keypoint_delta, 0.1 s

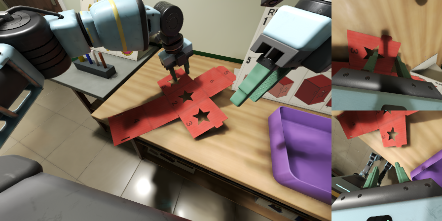R 153 160 166, -23 97 -6, 87 23 43, 45. L 63 299 439, 29 95 14, 86 -32 40, 48. Base. Head 14 51. Camera 1145, 0 77 63, 100 0 0

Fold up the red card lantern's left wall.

R500500500 L478495490518480509540490520 B500500500
